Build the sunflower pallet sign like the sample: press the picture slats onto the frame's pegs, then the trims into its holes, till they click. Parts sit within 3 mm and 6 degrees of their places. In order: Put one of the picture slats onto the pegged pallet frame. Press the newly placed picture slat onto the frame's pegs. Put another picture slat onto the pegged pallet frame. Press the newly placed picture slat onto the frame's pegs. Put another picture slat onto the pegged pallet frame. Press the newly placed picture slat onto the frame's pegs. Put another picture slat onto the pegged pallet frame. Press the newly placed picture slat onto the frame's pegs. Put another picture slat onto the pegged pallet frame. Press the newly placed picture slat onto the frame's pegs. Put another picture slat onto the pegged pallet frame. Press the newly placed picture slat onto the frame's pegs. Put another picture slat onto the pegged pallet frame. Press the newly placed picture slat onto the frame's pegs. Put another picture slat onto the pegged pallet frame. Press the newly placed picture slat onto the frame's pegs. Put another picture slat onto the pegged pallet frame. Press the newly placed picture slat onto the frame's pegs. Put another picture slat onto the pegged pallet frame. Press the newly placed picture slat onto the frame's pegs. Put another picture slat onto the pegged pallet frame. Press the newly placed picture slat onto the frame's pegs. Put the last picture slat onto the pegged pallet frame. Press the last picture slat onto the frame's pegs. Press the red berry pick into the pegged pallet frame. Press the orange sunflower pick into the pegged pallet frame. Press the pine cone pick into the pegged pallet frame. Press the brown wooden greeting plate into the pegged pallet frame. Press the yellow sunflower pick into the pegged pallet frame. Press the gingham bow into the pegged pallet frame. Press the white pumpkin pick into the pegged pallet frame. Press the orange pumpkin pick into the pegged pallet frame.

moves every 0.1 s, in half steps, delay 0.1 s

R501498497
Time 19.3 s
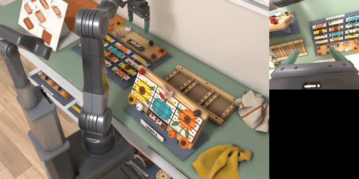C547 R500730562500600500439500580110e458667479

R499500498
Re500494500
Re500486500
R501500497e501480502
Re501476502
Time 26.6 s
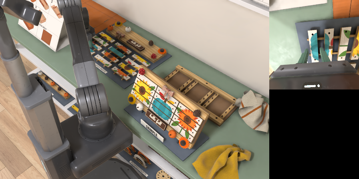C547 R424806613500600500573500569040e426684544

hold
hold
R499498498500500500460
hold
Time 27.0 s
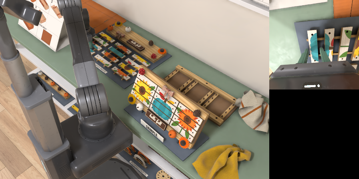C547 R424806613500600500573500569040e426685544

hold
hold
hold
hold
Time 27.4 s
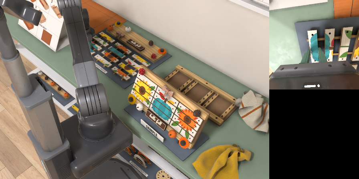C547 R424806613500600500573500569027e426685545

R501494497
R501478497
R501462497
R501458497
R501464497
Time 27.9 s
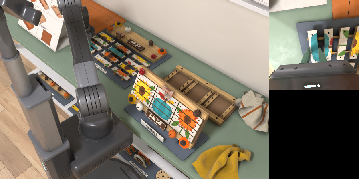C547 R424801613500600500573500569027e427681542

R500478500
hold
hold
hold
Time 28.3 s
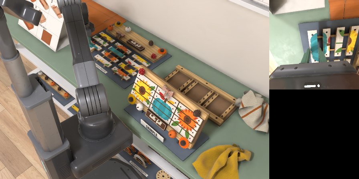C547 R424797613500600500573500569027e427680541

R515484487
R534472475
R557472456
R577480443
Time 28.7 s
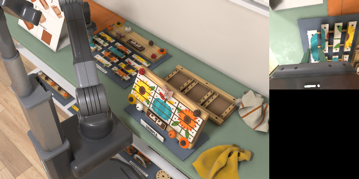C547 R430793608500600500572500569027e431674538

R588488438
R590494434
R592496433
R592496433
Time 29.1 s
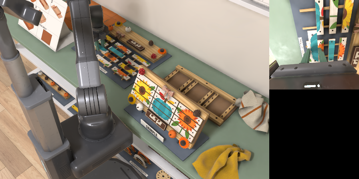C547 R450792594500600500573500569027e442665532

R590498434500498500500
R590498434
R592498433
R590496434
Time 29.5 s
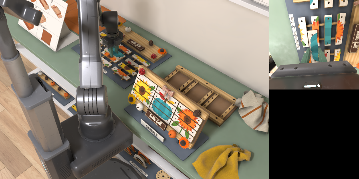C547 R470792580499600500572500569027e453659526

R590496434
R590496434
R592498433499498498500
R592498435
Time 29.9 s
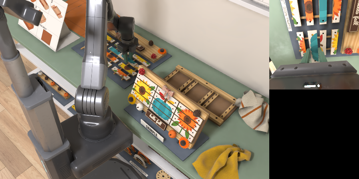C547 R490791567499600500572500570027e465656521

R590498434
R590498434
R592496433
R592496433
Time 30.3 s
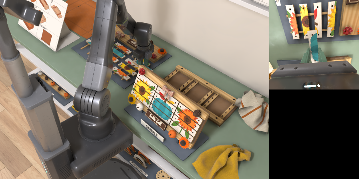C547 R510791553499600500571500570027e477655515

R590498434
R590498434
R590498434500498500500
R590496434
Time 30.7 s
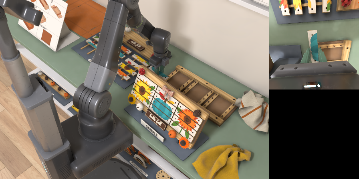C547 R533791537499600500571500571027e489655508

R590496434
R590498434
R590500434
R587502436499498498500
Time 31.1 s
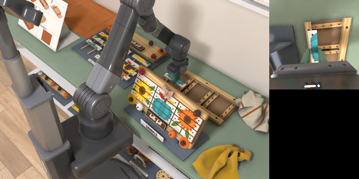C547 R553791523499600500571500571027e501657501

R576506444
R562510456
R545514467
R532516476
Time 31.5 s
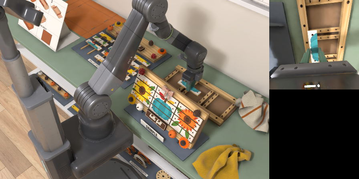C547 R565793515499600500570500571027e511661497

R519516485
R509514492
R501510497
R500506500
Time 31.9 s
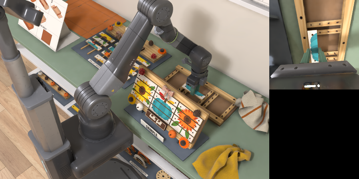C547 R568796513499600500570500571027e514664497

hold
hold
R497498499
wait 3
R497498499
R496498501
hold
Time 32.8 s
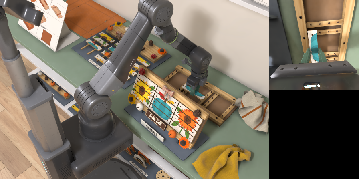C547 R568797513500600500570500571027e514664497

hold
hold
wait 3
R499510498
R498520497
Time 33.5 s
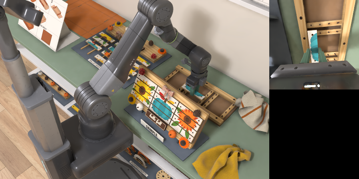C547 R568798513500600500570500571027e515664498

R497524495
R495522496
R496518498
R498512497
